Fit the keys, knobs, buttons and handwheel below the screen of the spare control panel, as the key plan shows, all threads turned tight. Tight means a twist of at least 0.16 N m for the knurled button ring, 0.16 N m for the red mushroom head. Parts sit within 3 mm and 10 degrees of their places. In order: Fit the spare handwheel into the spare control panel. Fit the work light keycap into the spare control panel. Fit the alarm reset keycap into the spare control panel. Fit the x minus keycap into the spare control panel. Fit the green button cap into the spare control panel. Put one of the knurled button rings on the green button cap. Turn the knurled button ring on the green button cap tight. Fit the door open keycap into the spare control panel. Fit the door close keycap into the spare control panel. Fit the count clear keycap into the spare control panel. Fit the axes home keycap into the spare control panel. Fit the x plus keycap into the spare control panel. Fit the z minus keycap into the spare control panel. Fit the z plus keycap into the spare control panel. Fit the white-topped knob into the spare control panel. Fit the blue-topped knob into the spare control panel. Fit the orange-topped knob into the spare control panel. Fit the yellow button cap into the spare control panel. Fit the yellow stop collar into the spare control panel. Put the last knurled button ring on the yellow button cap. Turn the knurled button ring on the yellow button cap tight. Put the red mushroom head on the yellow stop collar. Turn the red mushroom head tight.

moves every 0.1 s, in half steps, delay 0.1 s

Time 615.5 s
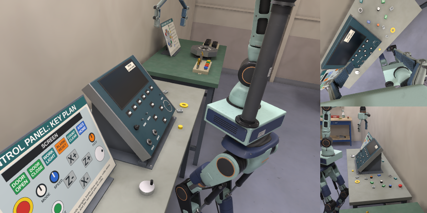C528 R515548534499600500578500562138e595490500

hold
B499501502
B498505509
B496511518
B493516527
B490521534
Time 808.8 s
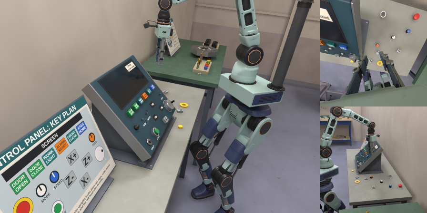C528 R508600572499600501484499599045e590496566

R528578593500540500500
R528580591500538500500
R528580589500534500500
R528582589502532500500
R530582587502532500500
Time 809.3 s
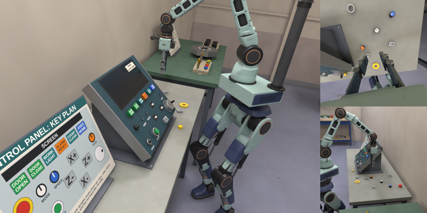C528 R516621597500600500521500598045e581500571

R533582585502532500500
R529578577502530502500
R523572565502530502500
R518562549500528500500
R509552524500516500500
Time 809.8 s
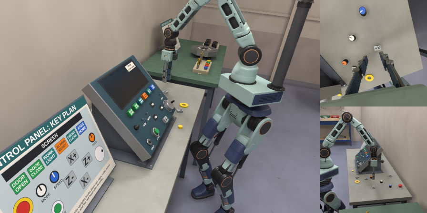C528 R524645621500600500551500586045e567510584

R502542506
R500524500
hold
hold
hold
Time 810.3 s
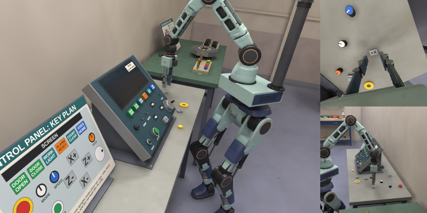C528 R524652623500600500555500583045e564514586

hold
R498510502
R498520502
R498532502
R498538502
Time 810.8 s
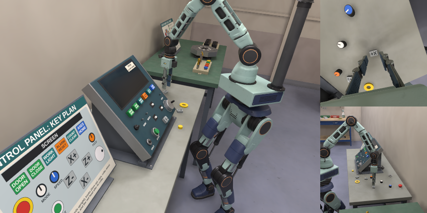C528 R524655623500600500555500584045e563515586

R498538502
R500532502
R500520500
R500512500500500502478
hold
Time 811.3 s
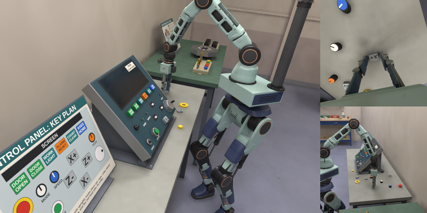C528 R523663623500600500555500584045e559520589

hold
R500500500
hold
hold
hold
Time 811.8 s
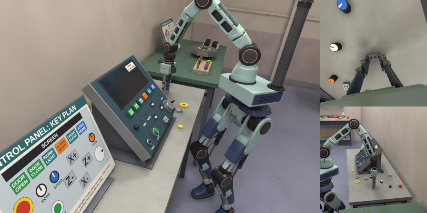C528 R524664623499600500555500584032e559520590

hold
R500482500
R502466494500498498500
R515460471500488498500
R530464443500476500500
R541464418500472500500
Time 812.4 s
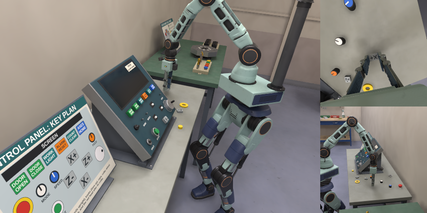C528 R526657619500600500550500587032e562516587

R548466400500472500500
R549470390500472500500
R549472384500472500500
R547472384500472498500
R543474384500472498500
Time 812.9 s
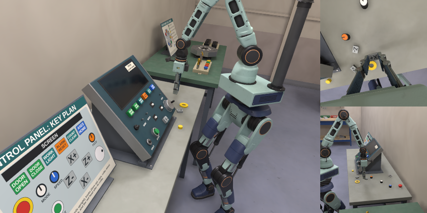C528 R539648591498600501525499597032e577502573

R539476381498470500500
R535478379498468500500
R529480377500466500500
R525480375500462502500
R519480375502458502500
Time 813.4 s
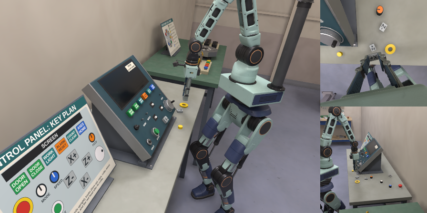C528 R549642554496600502491498600032e594495558

R513482376502454502500
R501484372502446504500
R493484376504438506500
R479482383508426508500
R466482393512416508500
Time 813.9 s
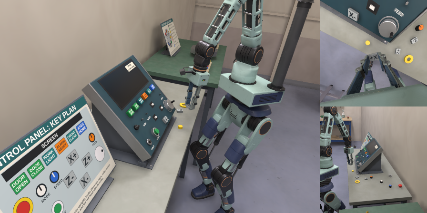C528 R549637521490599504440491579032e599496547

R457482418514416511500
R454482446515420513500
R457480468517426513500
R459476482519428513500
R460472494525424513500
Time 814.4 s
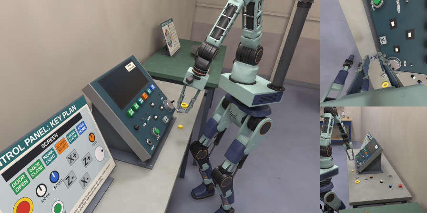C528 R539632507477597507405476522032e597498541

R460468500531420515500
R462466502537418518500
R464466505541420518500
R466470503541430518500
R466478499539440516500
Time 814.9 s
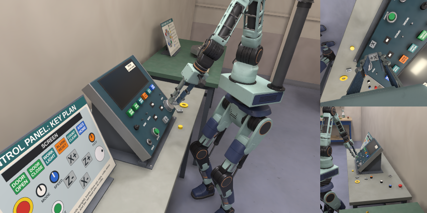C528 R529623507455589513423469444032e600497542

R462486496539446514500
R456494494541450514500
R448506494543452516500
R442518492541454516500
R450526498528472511500
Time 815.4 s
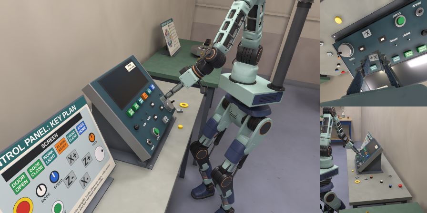C528 R515622506435573519468495405032e597502532

R464530507512488504500
R482520507
R494506504
hold
hold
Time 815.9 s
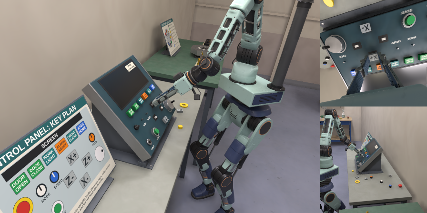C528 R510627506432571519473500404032e594505528

hold
R500502500
R498504502500502500500
R496506502
R494508502
R494508504
R494508504
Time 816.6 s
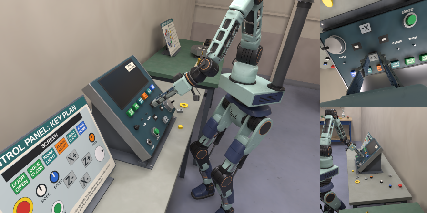C528 R509628507433571520472500404032e593506527

R494508502
R492508502
R492510504
R490512504
R490512504
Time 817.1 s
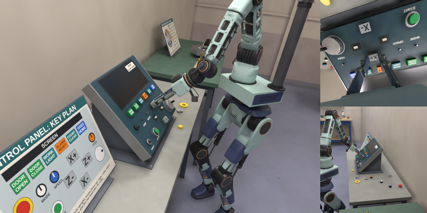C528 R508630507432571519472500404032e592507526

R488514504
R486518503
R498502500
hold
R498504500500500500500
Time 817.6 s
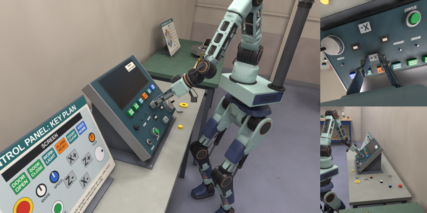C528 R507630507432571520472500404032e592507526

hold
hold
hold
R500500500
R504498498
hold
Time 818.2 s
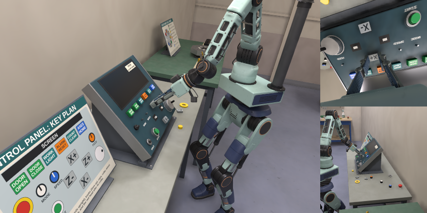C528 R507630507432571520472500404032e592507526

hold
R500500500
hold
hold
hold
R502500500500500500510
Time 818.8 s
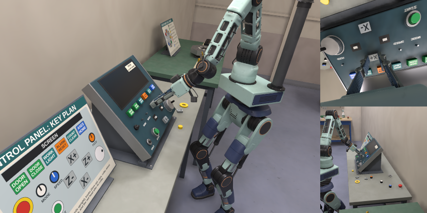C528 R507630507432571520472500404032e592507526

R502500500500500500509
hold
hold
R504494498
R520478493
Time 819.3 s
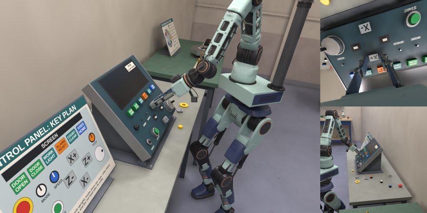C528 R508630507432571520472500404041e592507526

R542470492496504498503
R568474499484514489500
R584486507473526483500
R594498510465536479500
R588510506463542476500
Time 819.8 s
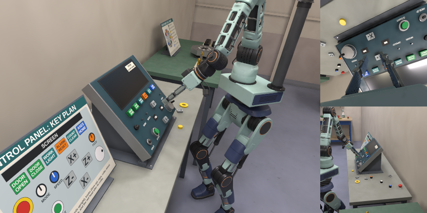C528 R527624508443581516456486411044e601498537

R558514498469540477500
R530518493473538479500
R514520489475540479500
R512520489475542479500
R508518492479540483500
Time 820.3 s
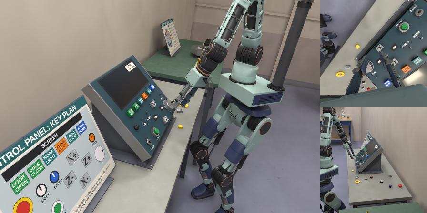C528 R536628506463592511426478436044e600497542

R512516498481538485500
R518516503483540483500
R533518517483550483500
R556520544481564481500
R571522575481572479500
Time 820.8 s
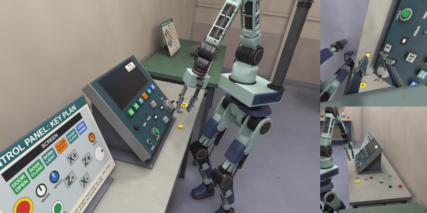C528 R544634510484599505402485485044e596497546

R566518599487566483500
R549518612491556488500
R527516621494550490500
R501516624496544492500
R477516621498538492500
